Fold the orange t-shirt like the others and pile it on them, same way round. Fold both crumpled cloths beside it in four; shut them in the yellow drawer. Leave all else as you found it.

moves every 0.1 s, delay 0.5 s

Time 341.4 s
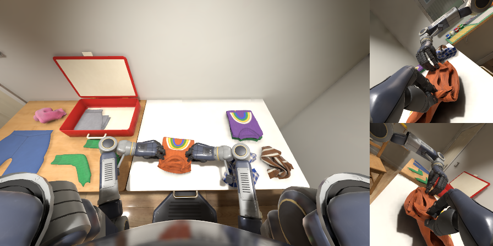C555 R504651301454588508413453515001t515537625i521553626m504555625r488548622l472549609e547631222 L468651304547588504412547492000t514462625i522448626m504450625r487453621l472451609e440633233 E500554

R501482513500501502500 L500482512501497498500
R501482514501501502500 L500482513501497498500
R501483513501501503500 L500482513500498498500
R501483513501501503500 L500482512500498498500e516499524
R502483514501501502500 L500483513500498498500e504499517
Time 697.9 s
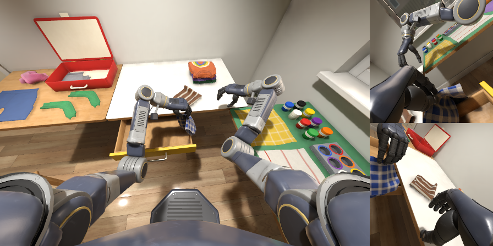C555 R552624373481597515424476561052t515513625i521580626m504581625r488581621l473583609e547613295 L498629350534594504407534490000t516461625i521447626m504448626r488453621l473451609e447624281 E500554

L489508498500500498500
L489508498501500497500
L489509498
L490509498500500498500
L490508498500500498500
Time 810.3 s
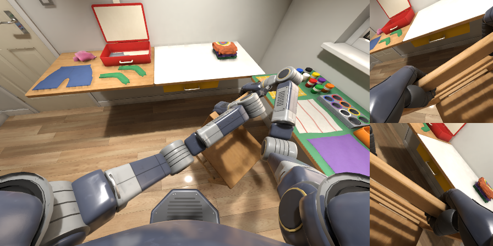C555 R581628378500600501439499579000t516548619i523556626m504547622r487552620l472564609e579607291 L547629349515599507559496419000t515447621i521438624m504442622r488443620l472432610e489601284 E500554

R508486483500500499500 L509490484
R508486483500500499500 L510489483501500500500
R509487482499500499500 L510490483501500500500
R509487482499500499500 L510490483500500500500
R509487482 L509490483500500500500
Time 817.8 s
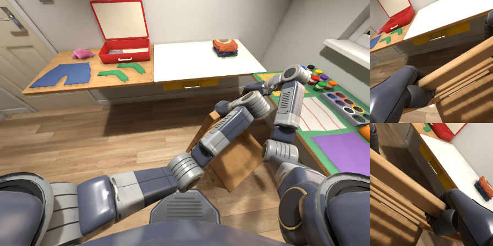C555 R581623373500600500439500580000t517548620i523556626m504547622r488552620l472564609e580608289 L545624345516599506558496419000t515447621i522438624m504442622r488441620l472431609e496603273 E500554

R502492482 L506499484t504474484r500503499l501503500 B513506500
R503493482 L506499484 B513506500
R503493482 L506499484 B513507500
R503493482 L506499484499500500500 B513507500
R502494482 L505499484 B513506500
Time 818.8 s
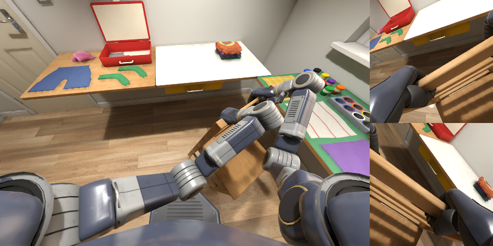C555 R587623362500600501440499580000t517548620i523556626m504547622r488552620l472564609e581613283 L551623334516599507558496419000t515447621i522438624m504442622r488442620l472431609e498604268 E500554

R497495491 L501500493 B504502500
R497495493
hold
hold
hold
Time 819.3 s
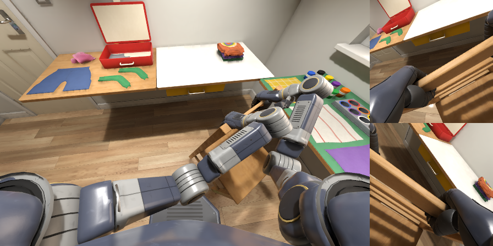C555 R590622356500600501440499580000t516548619i523556626m504547622r488552620l472564609e582615280 L554623328516598507558496419000t515447621i522438624m504442622r488442620l472431609e499604265 E500554

Lt504475485
hold
hold
R496494495 L499497497
R496491494497499498500 L499494497498500500500e505494498
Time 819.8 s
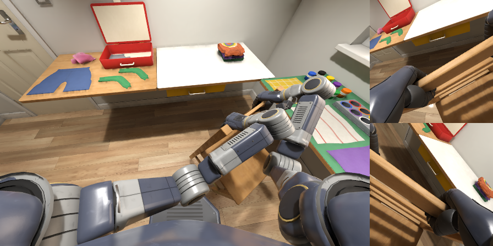C555 R590622355500600501440499580000t516548619i523556626m504547622r488552620l472564609e582615280 L554623327516598507558496419000t515447621i522438624m504442622r488442620l472431609e500604264 E500554

R497489494 L500491497498500499500e507492497
R497486494497499498500 L500488497498500499500e506491498
R497484494 L500486496498500499500t505474484e506490501
R497484494497499497500 L501486495497500498500e506490502
R498486494496500497500 L502489495
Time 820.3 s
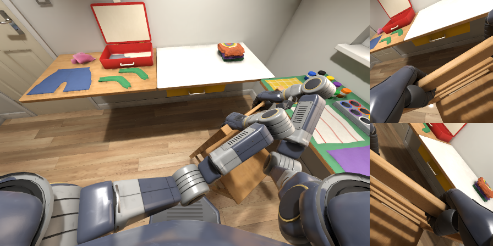C555 R590622355500600501440499580000t516548619i523556626m504547622r488552620l472564609e582615280 L554623327516598507558496419000t515447621i522438624m504442622r488442620l472430609e500604264 E500554

R499488494496500497500 L502491495497500498500
R499489493 L503493495
R500490492 L503494494
R500491491 L503494492
R500491490 L503494491
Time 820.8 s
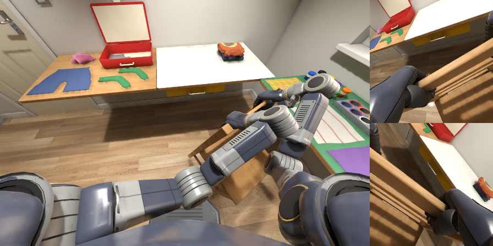C555 R590620354500600500439500579000t517549619i523557626m504547623r488552620l473564609e582614280 L554620326516599506558495419000t515447621i522437624m504442622r488441621l471429610e501602262 E500554

R501491489 L504494490
R502491488 L505493489e506492495
R503491487 L506494487e506492492
R504491485 L506494486e507492492
R504492484 L507494485
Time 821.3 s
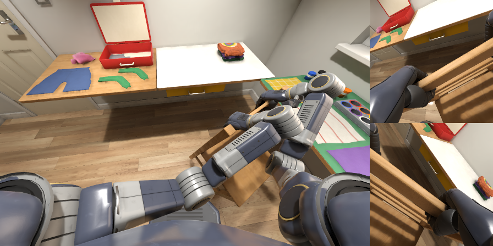C555 R592619351501600499439501580000t517549619i523558626m504548623r487552620l473564609e583614279 L556619324517598504558494419000t515447621i522437625m504442622r488441621l472429610e502601261 E500554

R505492484 L507493485
R505491484 L507493484
R505491485 L507493485r500503499l501503499
R501491490 L504493490
R498491495
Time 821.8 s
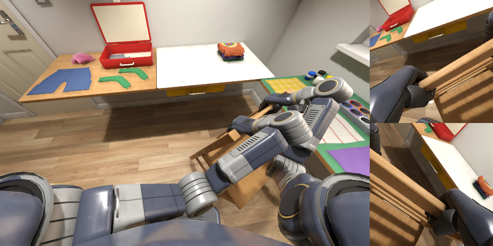C555 R595619346501600500439500579000t517549619i523558626m504548623r487553621l473564609e584615277 L559619319517598504558493419000t515447621i522437625m504442622r488441621l472429610e504600257 E500554

hold
hold
R498494497 L500497497
R498497497 L501500497
R498498498 L500502498
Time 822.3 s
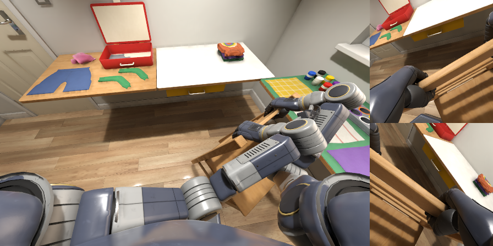C555 R599619340501600499439501579000t517549619i523558626m504548623r487553621l473564609e584617274 L563619313517598503558493419000t515447621i522437624m504442622r487441621l472429609e505599255 E500554

R498498498 L500501499
R497497498 L499500499
R496496499 L498499499
R495497500496500497500 L497500500
R494498502 L496501502497500499500
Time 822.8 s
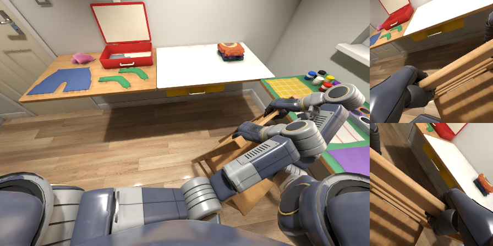C555 R599621340501600499439501579000t517549619i523558626m504548623r487553621l473564609e584617274 L563620313517598504558493419000t515446621i522436625m504441622r487440621l472428609e505599254 E500554

R492499504496499497500 L494502505497500498500
R490499506496499496500 L492502507
R489498508496500496500 L491502509
R488498509496500497500 L490502510498500499500
R487498510496500497500 L490502511498500498500
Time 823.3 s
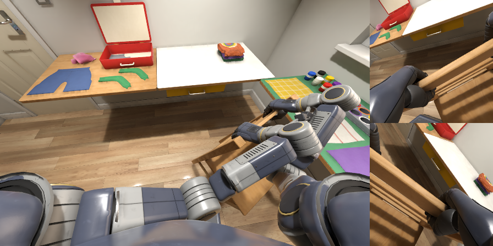C555 R599622342501600499439502580000t517549619i523558626m504548623r487553621l473564609e584617274 L563622314517598504558493419000t515446621i522436625m504441622r487440621l472428609e505600255 E500554

R486498509 L489501511498500498500
R486497509497500497500 L489501510498500499500
R486497509496500497500 L489502511498500499500
R486498509 L489502511498500499500
R486498510497499497500 L489502512498500499500
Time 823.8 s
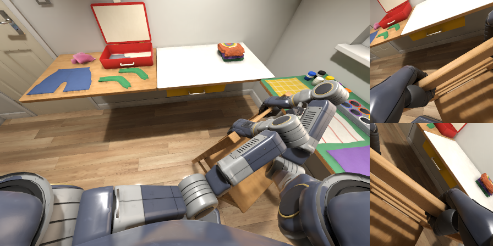C555 R596623347503600497439504579000t517549619i523558626m504548623r487552621l473564609e584616277 L560623319519598502558491419000t515446621i522436625m504441622r487440621l472428609e504601257 E500554

R485498510 L489502512498500499500
R485498510497500497500 L488503512498500499500
R485498509 L488503512
R485498509 L489503512498500499500
R486498509498499497500 L489503512
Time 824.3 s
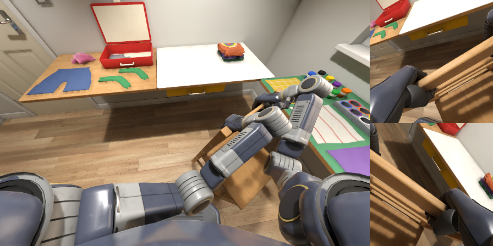C555 R590625354504600494440507579000t517549619i523558626m504548623r487553621l472564609e582615280 L555625326520598500558488419000t515446621i522436625m504441622r487440621l472429609e502603260 E500554

R486498509497499497500 L489503513499500499500t504476485r501503499
R485499509 L489503513498500499500
R485499509 L489504512
R485499509498499498500 L489504512499500499500
R485499509498499498500 L489504512
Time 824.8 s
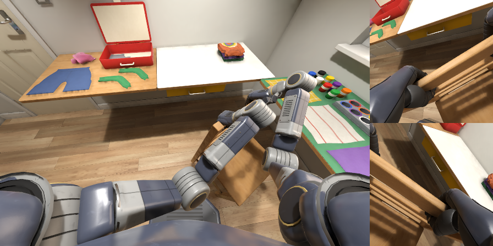C555 R585626361506600492440510579000t517549619i523558626m504548623r487553621l472564609e580613284 L550627333522598498558485420000t515446621i522436625m504441622r487441621l472429609e500605263 E500554

R485499509498500498500 L489505512498500499500
R485500508 L490505512
R486500508499499498500 L490505512
R486500507498499498500 L490505512499500499500
R486500507 L490506511l502502500
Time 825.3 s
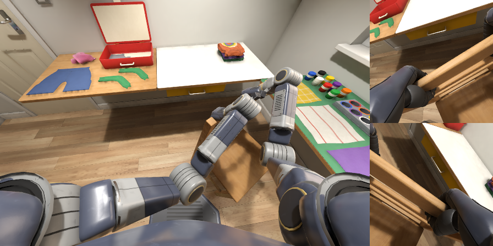C555 R579629369508599489440514579000t517549619i523558626m504548623r487553621l472564609e578610289 L544630340524597496557482420000t515446621i522437624m504441622r488441620l472429609e498606266 E500554

R486501507 L491506511499500499500
R487501506499499499500 L491506511
R487501506498499498500 L491507510499500499500
R488501504 L492507509
R489501503 L493506507499500499500r500501500
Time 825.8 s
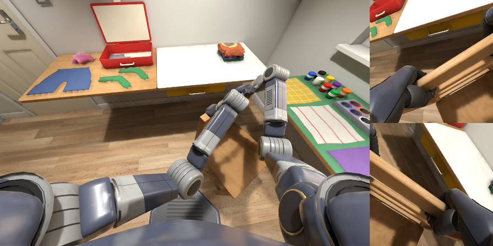C555 R574631376510599487440517579000t516549619i523558626m504548623r487553621l472565609e576606294 L539632348525597494557480421000t515446621i522438624m504441622r488442620l471430609e496606270 E500554

R490501501499499499500 L495506506
R491501500 L495506505499500500500l501501500
R492501499 L496506504r500502500
R492501499499499499500 L497506503
R493501498 L497506502499499499500
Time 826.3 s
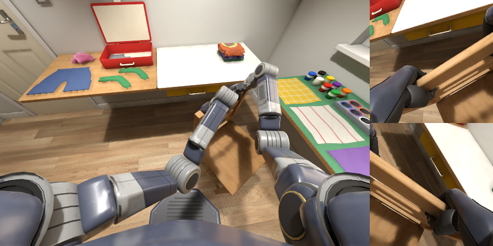C555 R569633382512598485441519578000t516549619i523557626m504548623r487553621l472565609e574603298 L534635354527596492557478421000t515446621i522438624m504441622r488442620l472430609e495605273 E500554

R494501496 L498506501r499500500e495500505
R496501494 L499506499r500499500
hold
Lr501501500
Lr500503499
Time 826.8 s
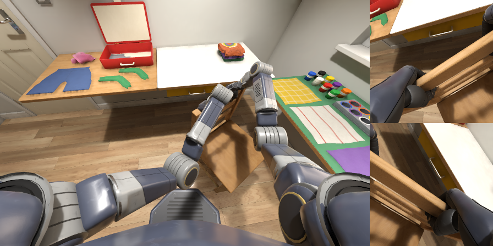C555 R566635386513598485441520578000t516549619i523557626m504548623r487553621l472564609e572600301 L531636358527596491557477421000t515446621i522438624m504441622r488442621l472431609e494605275 E500554

R498501493
R498499493 L500504497r500501500
R498497494 L501503497r500499500
R499495495 L501501498
R499494496 L501500499
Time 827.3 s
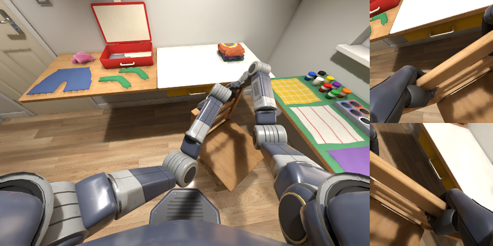C555 R565635387513598485441520578000t516550619i523557626m504548623r487552621l472564609e571599302 L531637359528596491557476421000t515445620i522438624m504441622r488442621l472431609e493605277 E500554

R499493497 L501500500r500503499l500501500
R498493498 L501500500t504477486r500502499
R498493498 L501500500
R499493499 L501501501r500501500l501502500
R500494499 L502501501
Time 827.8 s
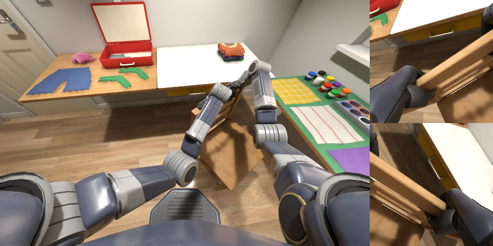C555 R565634387513598485441520578000t516550619i523557626m504548623r487552620l472564609e571598302 L531636359527596491557476421000t515445620i522438624m504441622r488442621l472431609e493604277 E500554

R501494500499499499500 L504501502
R503494500 L505502502
R504495500 L506502502r501500500
R504496501 L507503502
R505497501 L507503503
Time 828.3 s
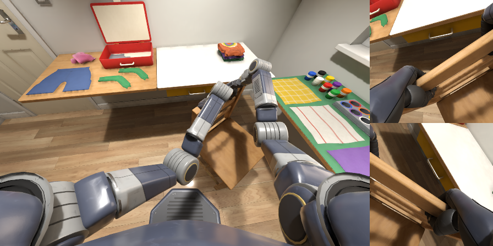C555 R566633389513598485441520578000t516550619i523557626m504548623r487552620l472564609e571596303 L532636360527596491557476421000t515445620i522438624m504441622r487443620l472431609e493603278 E500554

R505498501 L508504503r500502500
R506499501 L508504502
L505504500
L502504497500500498500r500499500
R499498494 Lr500498500
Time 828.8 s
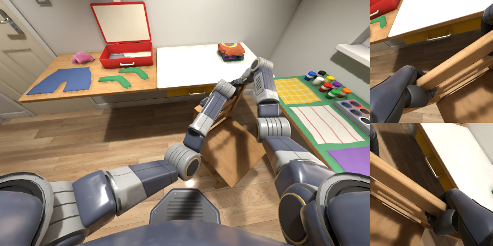C555 R569634391512598484441520578000t516550619i523557626m504548623r487552620l472564609e572592305 L535635363526596491557477421000t515445620i522438624m504441622r488442621l472431609e495599281 E500554

Lr500499500
Lr500502499
R498501492 L500507495r500503499
R496503491 L499508494t504478487
R496505489 L498510492i498518493r500501500l501502500
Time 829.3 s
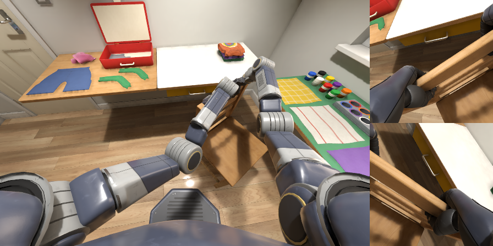C555 R571634394512598485440520578000t516550619i523557626m504548623r487552620l472564609e572588308 L537635366526596490557477421000t515445620i522438624m504441622r488442621l472431609e496594284 E500554

R496507489 L498511491
R497509488 L498512491
R497511488t503518490i496478490r501497499 L498513491i499519493r499500500
R498512487497500499500 L498515491t505479487r500499500
R498514487 L498516490t505477485i499518494r501500500l501502500
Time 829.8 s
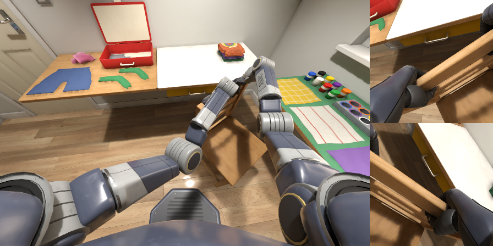C555 R571634394512598485440519578000t516550619i523557626m504548623r487552620l472564609e572589308 L537635366526596491557477421000t515445620i522438624m504441622r488443620l472431609e496595284 E500554

R498516486 L498517489r501501500
R499518485t503519489i496477490m500495497 L499518489r500502499
R500520484 L499519489
R500522484 L500519489r500501500
R501524484 L500520489r500501500
